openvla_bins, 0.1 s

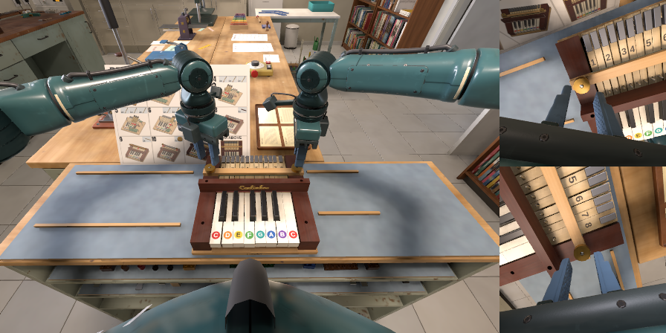R 125 -25 538, 1 70 71, 13 -71 69, 33. L -104 -24 534, 0 71 71, 85 37 -38, 34. Base. Head 0 45. Camera 488, 0 -71 -70

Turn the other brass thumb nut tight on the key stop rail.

132 119 115 128 118 118 76 125 119 114 128 117 117 78 128 128 128 128 128
